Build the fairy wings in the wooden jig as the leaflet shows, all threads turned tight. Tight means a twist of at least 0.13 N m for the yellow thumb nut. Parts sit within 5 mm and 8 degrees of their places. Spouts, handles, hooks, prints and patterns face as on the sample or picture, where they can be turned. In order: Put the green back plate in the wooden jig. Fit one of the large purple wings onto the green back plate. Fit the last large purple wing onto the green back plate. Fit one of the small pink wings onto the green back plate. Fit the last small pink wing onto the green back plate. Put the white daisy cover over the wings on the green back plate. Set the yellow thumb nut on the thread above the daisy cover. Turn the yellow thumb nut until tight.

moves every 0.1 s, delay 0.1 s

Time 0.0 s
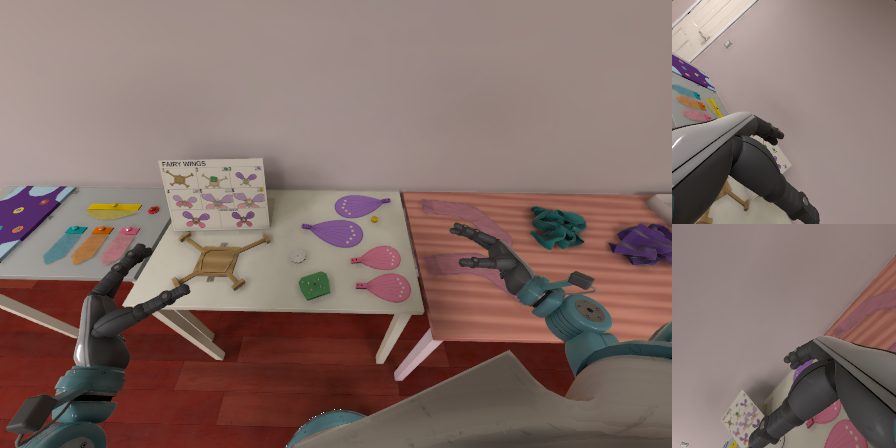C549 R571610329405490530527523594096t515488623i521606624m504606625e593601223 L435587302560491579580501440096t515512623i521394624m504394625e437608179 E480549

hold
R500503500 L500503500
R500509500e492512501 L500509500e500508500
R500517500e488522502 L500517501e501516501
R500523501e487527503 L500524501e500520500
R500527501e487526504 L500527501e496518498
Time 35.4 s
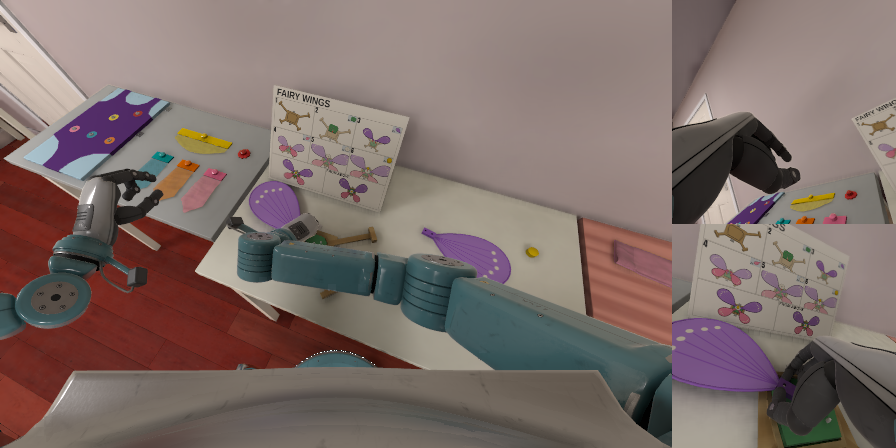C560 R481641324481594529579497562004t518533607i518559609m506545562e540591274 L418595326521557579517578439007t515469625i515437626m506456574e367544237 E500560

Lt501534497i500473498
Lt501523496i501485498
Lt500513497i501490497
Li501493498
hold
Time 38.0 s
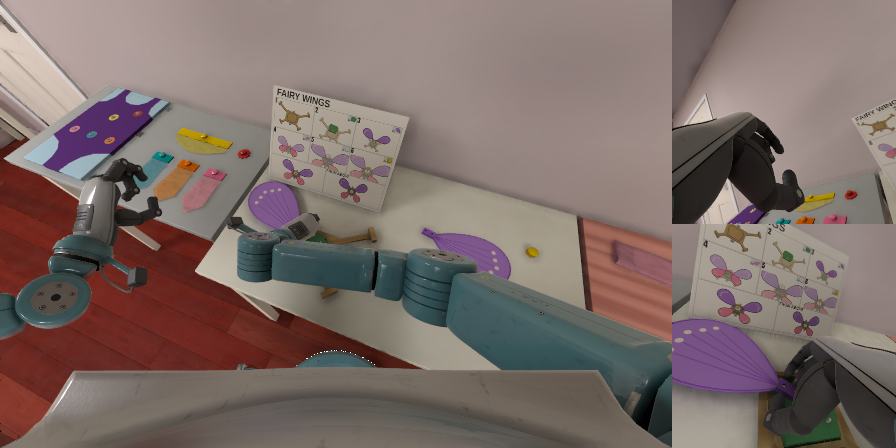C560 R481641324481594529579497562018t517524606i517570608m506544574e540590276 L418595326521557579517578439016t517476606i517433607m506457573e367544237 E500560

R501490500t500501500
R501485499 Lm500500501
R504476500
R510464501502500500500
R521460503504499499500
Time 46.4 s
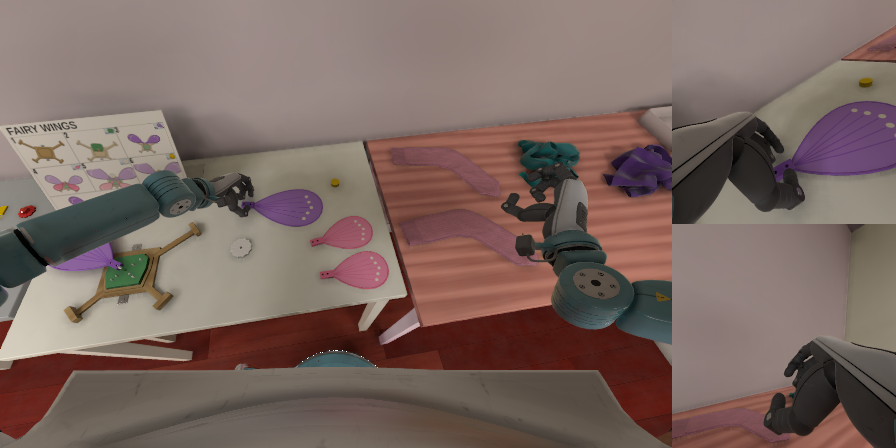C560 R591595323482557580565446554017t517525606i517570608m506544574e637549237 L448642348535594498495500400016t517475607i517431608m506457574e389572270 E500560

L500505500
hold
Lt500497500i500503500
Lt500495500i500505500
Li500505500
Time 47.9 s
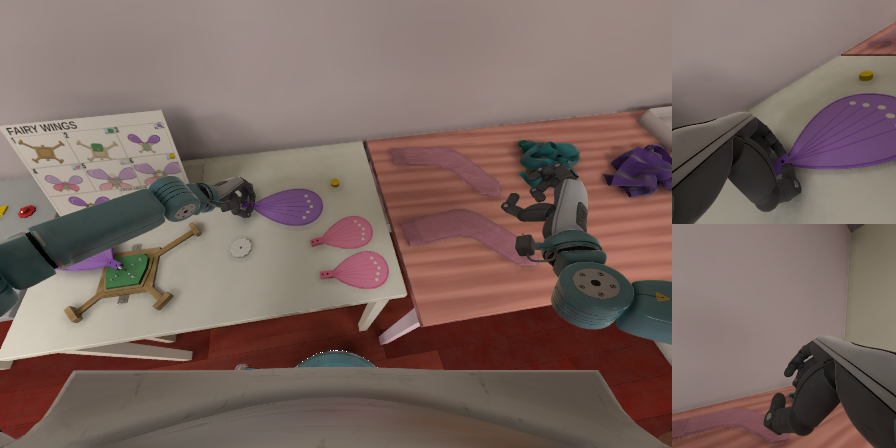C560 R590595323482557580565446554017t517525606i517570608m506544574e637549237 L448645348535594498495500400004t518468606i518441608m506457572e390574270 E500560

Lt502483490i504517489m500500497
Lt501485491i503515490m500500497
Lt501484491i503516490m500500497
Lt501488493i503513492m500500497
Lt500492495i502509494m500500497
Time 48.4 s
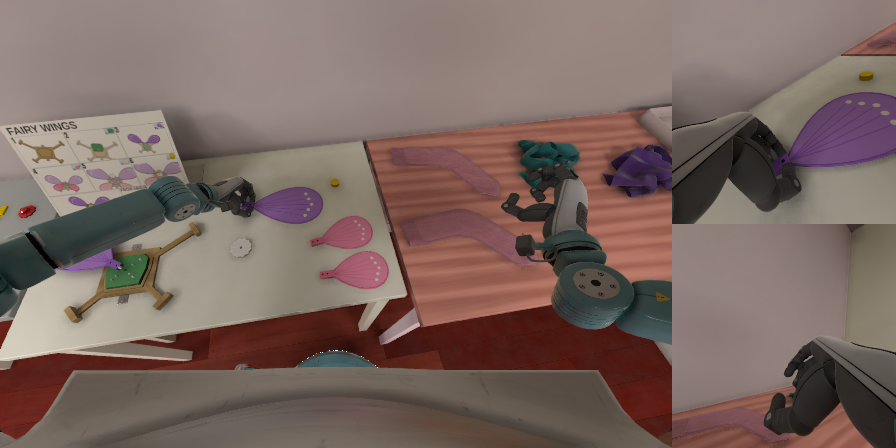C560 R590595323482557580565446554017t517525606i517570608m506544574e637549237 L448645348535594498495500400003t519467607i518441608m506457568e390574270 E500560

L500494500t500489494i502512493m500500497
L500483500t500487492i503514491m500500497
L500468501t500491495i502511494
L499456500t500494496i502508495m500499498
L494452496500498500500e483475496
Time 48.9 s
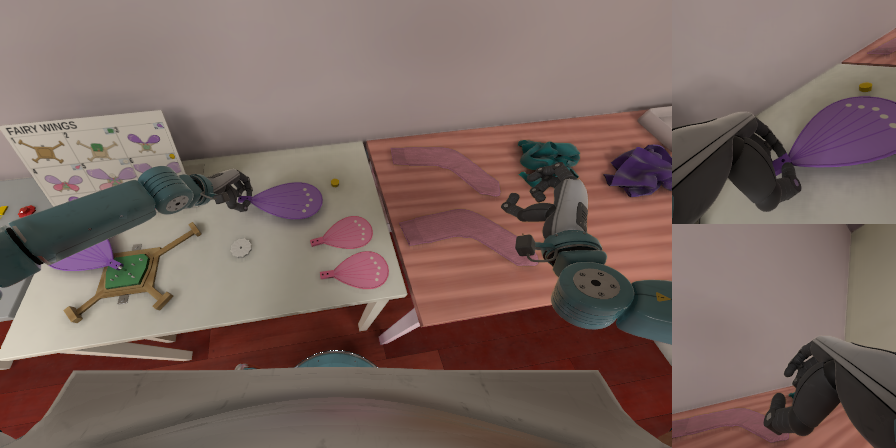C560 R590595323482557580565446554017t517525606i517570608m506544574e637549237 L448636348535594498495500400003t519467606i518441608m506456563e388571269 E500560

L486453490499495501500t499494496m500499499
L476463482499491501500t499493496i501509495m500499500
L467476475499488500500t500491495i502511494
L461489472499486500500t500490494i502513492
L459496471499486501500t501488493i503514491
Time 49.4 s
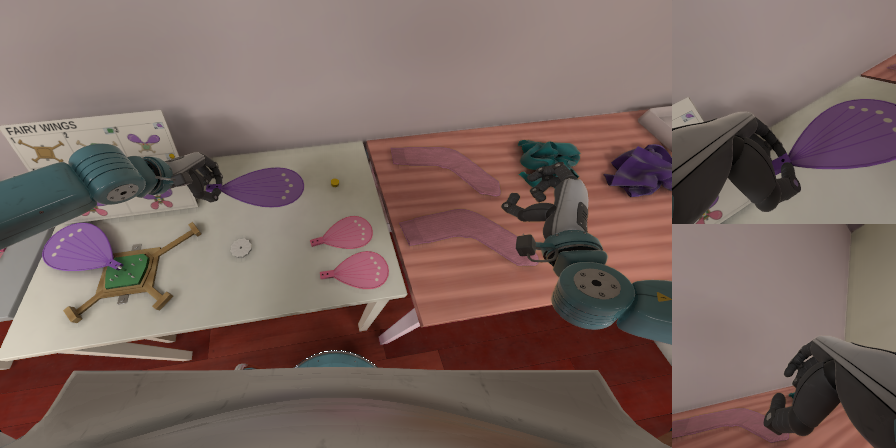C560 R590595323482557580565446554017t517525606i517570608m506544574e637549237 L436617340534594503510500400004t518467606i519441608m506455563e377558261 E500560

L459499471500486501500i503514492
L459500471500485500500t500493496i502510495m500500499
L459501470499485500500t500494497i502508496
L459500470499485499500
L459501471500485499500
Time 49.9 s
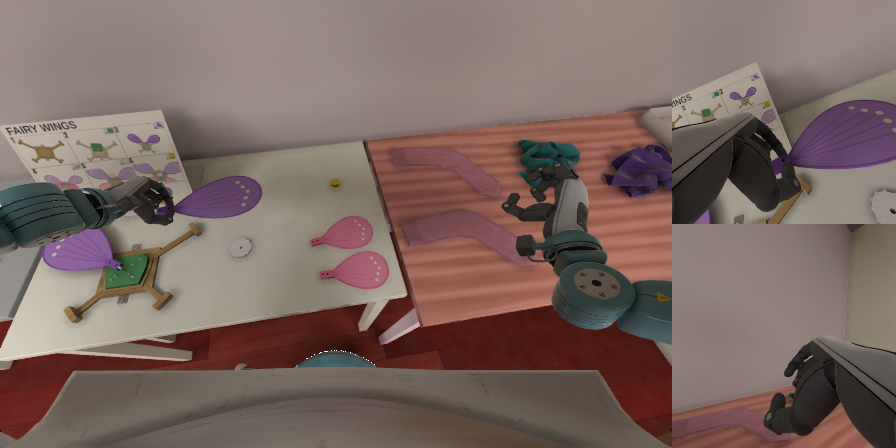C560 R591595323482557580565446554017t517525606i517570608m506544574e637549237 L414616325531595511536499407004t518467606i519441608m506455562e368545243 E500560

L459503471500485499500
L461510472500486499500
L464522474500487499500
L472532480500490499500
L483537488500494499500
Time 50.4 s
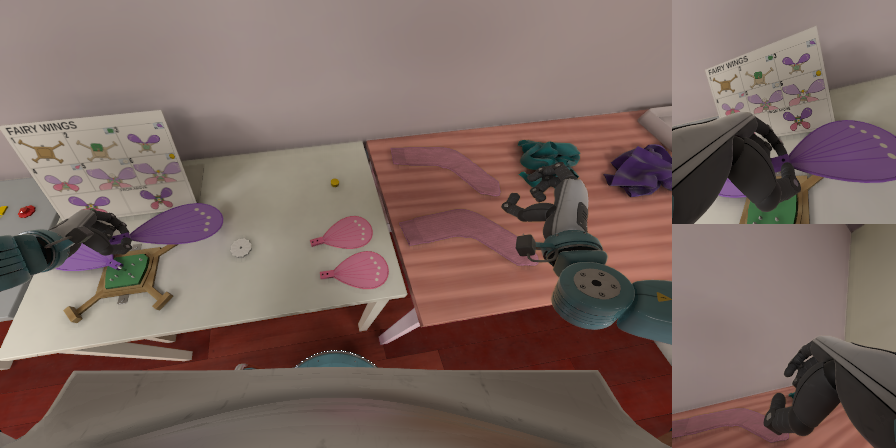C560 R590595323482557580565446554017t517525606i517570608m506544574e637549237 L395621313529594518557499418004t518467606i519441608m506455562e367531233 E500560

L491535494500496500500t500493496i501509494m500500501
L496528497t500494497i501508495
L499518499
L500508500
hold
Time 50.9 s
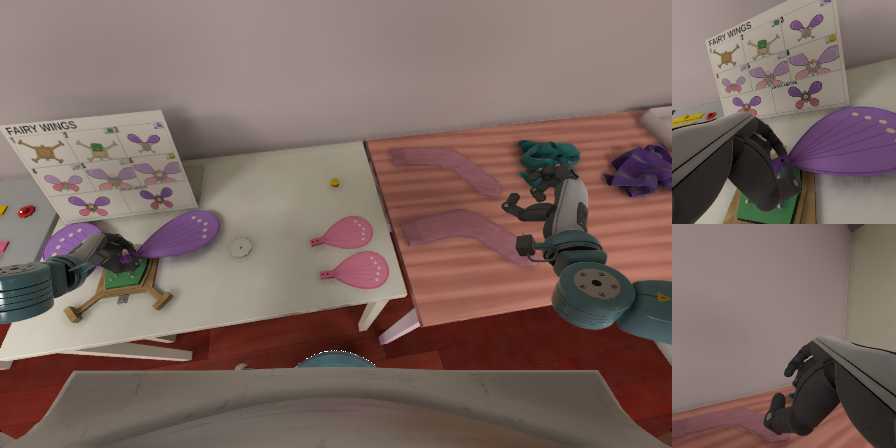C560 R590595323482557580565446554017t517525606i517570608m506544574e637549237 L390637309528594520562498421004t518467606i519441608m506455563e367539236 E500560

L500500500
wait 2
L500501500500499500500
L501501500501497501500
L502502500501495501500
L502503500501494501500
L502503500501495501500
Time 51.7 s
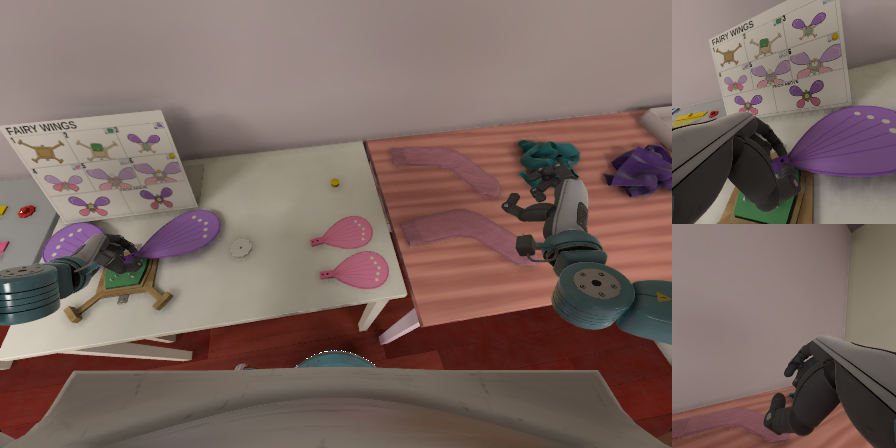C560 R591595323482557580565446554017t517525606i517570608m506544574e637549237 L390637309527594522565500424004t518467606i519441608m506455563e367540237 E500560

L501501500501497501500
L500500500
hold
hold
L500501500500499500500
L500501500500497501500
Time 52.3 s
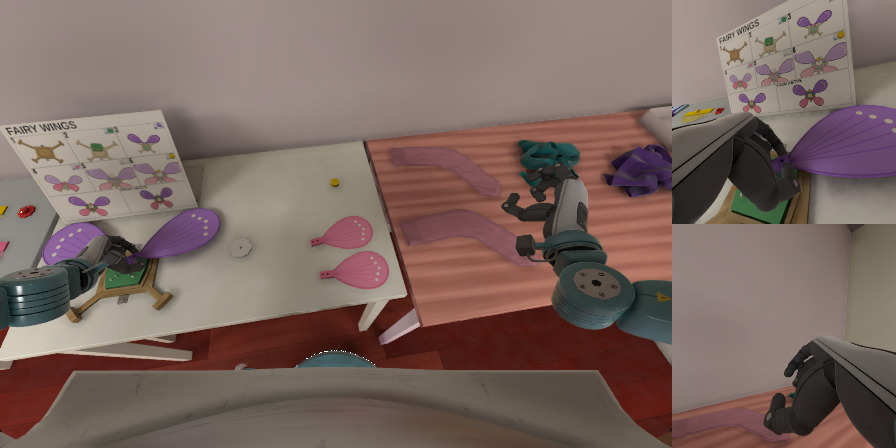C560 R590595323482557580565446554017t517525606i517570608m506544574e637549237 L390638309525594525569501427004t518467606i519441608m506455563e367542237 E500560

L500502499500496501500
L501502500501497500500
L501503500500498500500
L500505500
L500506500
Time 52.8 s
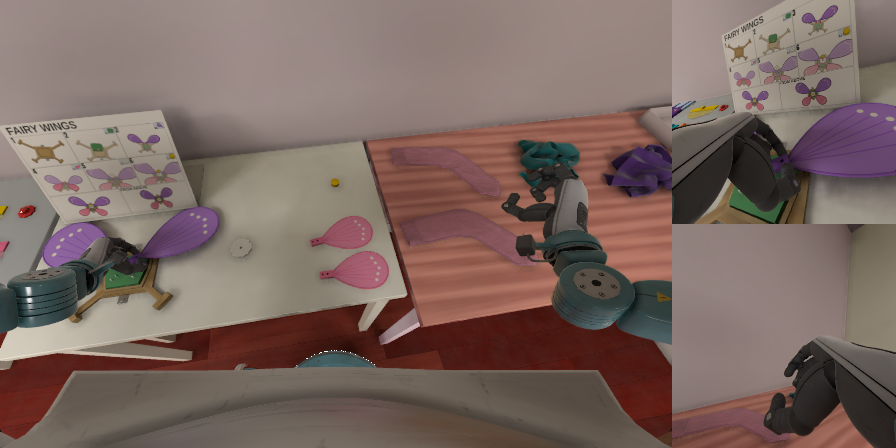C560 R590595323482557580565446554017t517525606i517570608m506544574e637549237 L390639309523594526572502431004t518467606i519441608m506455563e367543238 E500560

L500506500
L500505500
hold
L500500500t501493496i501509495
Lt501491495i502511494
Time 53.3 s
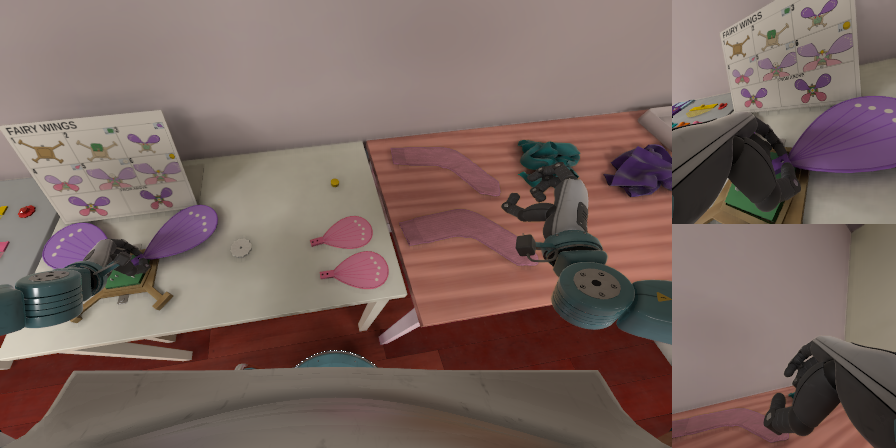C560 R590595323482557580565446554017t517525606i517570608m506544574e637549237 L390641309522594526572502431004t518467606i519441608m506455563e368545239 E500560

hold
Li501511494
hold
hold
Lt500492496
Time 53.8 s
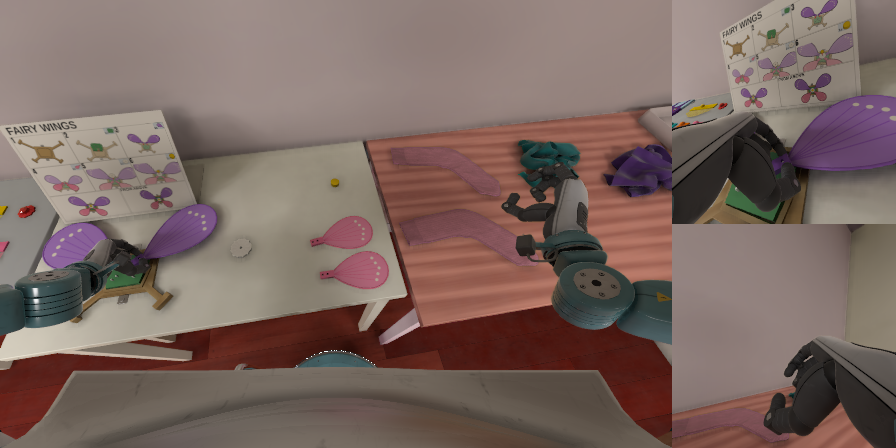C560 R590595323482557580565446554017t517525606i517570608m506544574e637549237 L390641309522594526572502431004t518467606i519441608m506455563e368545239 E500560

Lt501494496i502509495
L499500500500501500500t501491495i502511493
L499500500500503500500t501493496i502510494
L500500500500503500500t500494497i501508495
Lt501494496i502509495
hold
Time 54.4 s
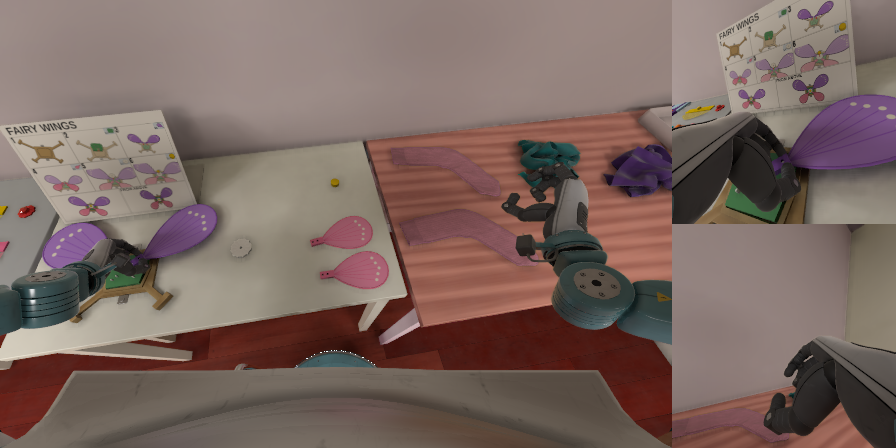C560 R590595323482557580565446554017t517525606i517570608m506544574e637549237 L390641309523594526570502429004t518467606i518441608m506455563e368545238 E500560

Li502508495
hold
hold
L500500500
hold
L501500500
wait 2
L500500500500501500500
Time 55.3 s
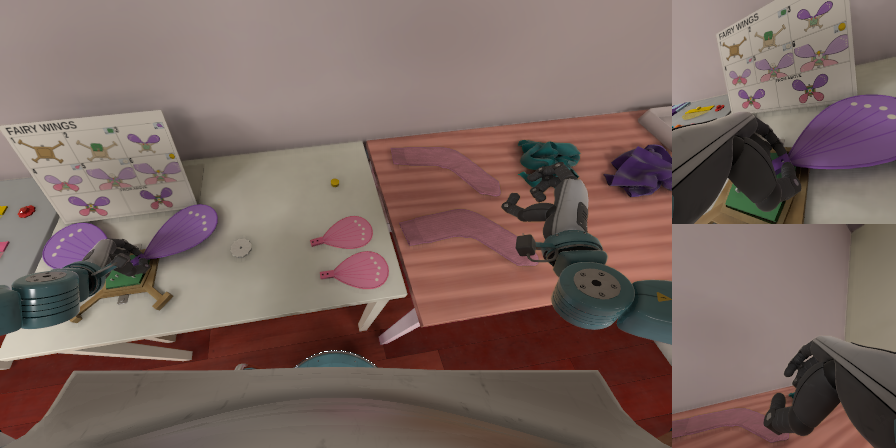C560 R591595323482557580565446554017t517525606i517570608m506544574e637549237 L390641309523594526570502429004t519467606i519441608m506455563e368545238 E500560

L500500500500503500500
hold
hold
Lt500496499i501507497
Lt500499499i500502499
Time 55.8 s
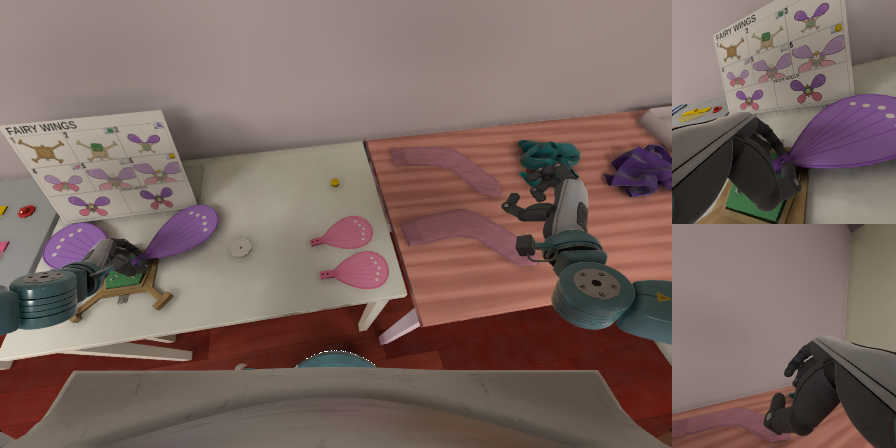C560 R591595323482557580565446554017t517525606i517570608m506544574e637549237 L390641309524594525568502427004t519467606i519441608m506455563e368544238 E500560

Lt500501500i500499500
Lt500502500
Lt500503501i500498500
Lt500503501i500497500
Lt499506500i499493500m500501502
